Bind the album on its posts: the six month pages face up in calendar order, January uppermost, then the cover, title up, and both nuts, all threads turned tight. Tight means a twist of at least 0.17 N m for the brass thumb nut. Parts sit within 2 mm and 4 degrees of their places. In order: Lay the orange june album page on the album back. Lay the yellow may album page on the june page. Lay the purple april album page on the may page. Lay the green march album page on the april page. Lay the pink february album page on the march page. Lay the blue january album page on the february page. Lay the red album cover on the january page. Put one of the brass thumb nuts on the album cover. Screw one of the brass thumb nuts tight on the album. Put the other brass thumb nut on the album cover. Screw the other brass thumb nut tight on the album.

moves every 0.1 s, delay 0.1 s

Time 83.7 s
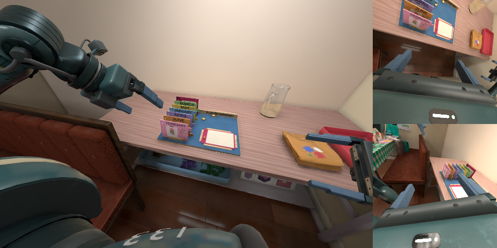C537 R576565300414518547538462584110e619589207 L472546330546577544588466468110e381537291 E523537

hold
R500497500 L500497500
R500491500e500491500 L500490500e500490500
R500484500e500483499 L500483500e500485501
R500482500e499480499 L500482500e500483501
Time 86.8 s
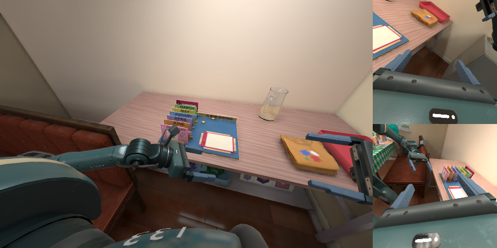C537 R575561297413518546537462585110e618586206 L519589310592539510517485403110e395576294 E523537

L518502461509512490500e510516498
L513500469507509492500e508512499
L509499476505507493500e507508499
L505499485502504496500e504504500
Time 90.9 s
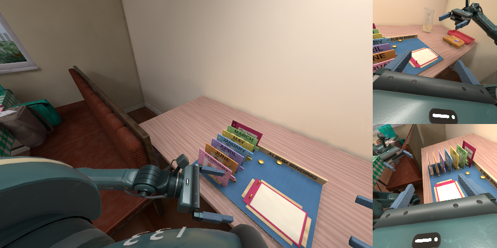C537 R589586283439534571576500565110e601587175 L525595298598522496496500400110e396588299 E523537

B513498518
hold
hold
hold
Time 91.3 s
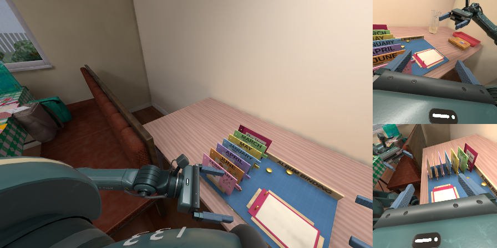C537 R593583276441534573578500563110e602584168 L530592293597522493493500400110e401585299 E523537

hold
hold
E494501
E472505
E440511
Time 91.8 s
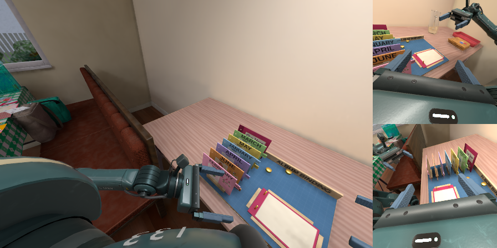C537 R593583276441534573578500563110e602585168 L530592293597522493493500400110e401585299 E522537

E406518
E380523
E367525
E371524
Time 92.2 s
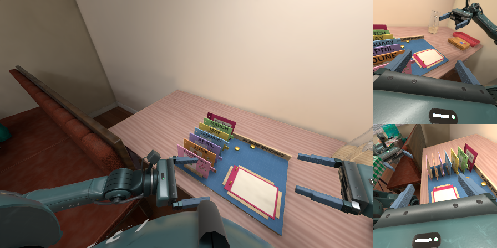C540 R581584298424534556559500580110e616586195 L515593298596522518519500402110e389586271 E500542

E392520
E427513
hold
hold
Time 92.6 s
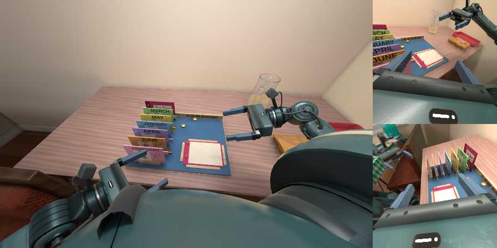C546 R535581325407534511512500599110e616582253 L478590292574522564565500424110e382583206 E475546

hold
hold
hold
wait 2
R499502503
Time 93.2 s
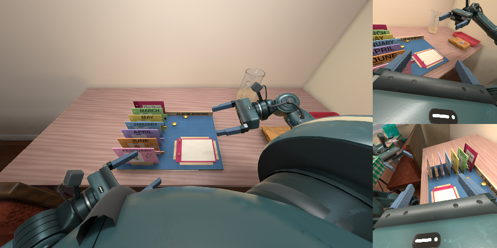C547 R525581329406534502502500600110e613583266 L471591291567522571572500431110e385584196 E473546

R497504507
R495506514500499500500
R493509519500498500500
R492510521
